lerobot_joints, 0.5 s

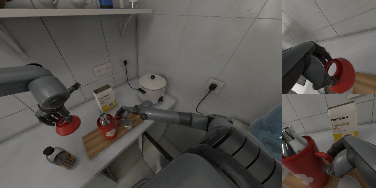R joints 8 56 -36 117 65 -26 46, 511 -97 119, -10 78 -62, 99 12 -1, 14, tips 17 32 124, 25 62 125, 6 62 125, -14 62 121. L joints 112 62 -103 108 -100 87 -64, 520 144 299, 1 -1 -100, -65 -76 1, 44, tips 17 -17 123, 26 -77 125, 6 -77 125, -15 -71 121. Torso joints 747. Base. Camera 121 -42 678, 64 -38 -67, -51 -86 0
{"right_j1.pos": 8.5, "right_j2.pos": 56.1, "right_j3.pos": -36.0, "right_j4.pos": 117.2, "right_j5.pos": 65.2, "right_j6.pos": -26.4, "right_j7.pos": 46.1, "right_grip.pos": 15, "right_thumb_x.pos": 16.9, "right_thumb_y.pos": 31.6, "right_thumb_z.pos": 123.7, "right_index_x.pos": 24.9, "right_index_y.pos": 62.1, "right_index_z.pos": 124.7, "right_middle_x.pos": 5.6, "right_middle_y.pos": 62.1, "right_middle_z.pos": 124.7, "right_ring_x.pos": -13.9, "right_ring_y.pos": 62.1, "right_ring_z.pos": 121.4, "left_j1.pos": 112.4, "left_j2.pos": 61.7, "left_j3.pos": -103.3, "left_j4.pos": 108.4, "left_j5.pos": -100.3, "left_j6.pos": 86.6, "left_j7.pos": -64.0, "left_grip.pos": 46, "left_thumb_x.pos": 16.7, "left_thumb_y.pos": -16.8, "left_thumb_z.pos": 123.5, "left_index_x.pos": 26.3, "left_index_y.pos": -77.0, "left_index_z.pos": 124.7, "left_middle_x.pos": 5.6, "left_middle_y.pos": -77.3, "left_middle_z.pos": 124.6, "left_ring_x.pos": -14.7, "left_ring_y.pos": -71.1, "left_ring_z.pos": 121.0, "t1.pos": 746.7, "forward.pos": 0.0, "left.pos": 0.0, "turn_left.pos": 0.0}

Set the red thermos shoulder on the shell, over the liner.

{"right_j1.pos": 8.3, "right_j2.pos": 56.2, "right_j3.pos": -36.0, "right_j4.pos": 117.4, "right_j5.pos": 65.1, "right_j6.pos": -26.4, "right_j7.pos": 46.2, "right_grip.pos": 14, "right_thumb_x.pos": 17.0, "right_thumb_y.pos": 31.6, "right_thumb_z.pos": 123.8, "right_index_x.pos": 24.9, "right_index_y.pos": 61.5, "right_index_z.pos": 124.9, "right_middle_x.pos": 5.6, "right_middle_y.pos": 62.0, "right_middle_z.pos": 124.7, "right_ring_x.pos": -14.4, "right_ring_y.pos": 62.0, "right_ring_z.pos": 121.4, "left_j1.pos": 117.1, "left_j2.pos": 39.4, "left_j3.pos": -110.1, "left_j4.pos": 81.8, "left_j5.pos": -68.7, "left_j6.pos": 104.8, "left_j7.pos": -25.4, "left_grip.pos": 30, "left_thumb_x.pos": 19.4, "left_thumb_y.pos": -39.1, "left_thumb_z.pos": 118.5, "left_index_x.pos": 25.3, "left_index_y.pos": -62.2, "left_index_z.pos": 121.7, "left_middle_x.pos": 5.6, "left_middle_y.pos": -68.8, "left_middle_z.pos": 122.6, "left_ring_x.pos": -15.1, "left_ring_y.pos": -71.0, "left_ring_z.pos": 121.1, "t1.pos": 746.5, "forward.pos": 0.0, "left.pos": 0.0, "turn_left.pos": 0.0}
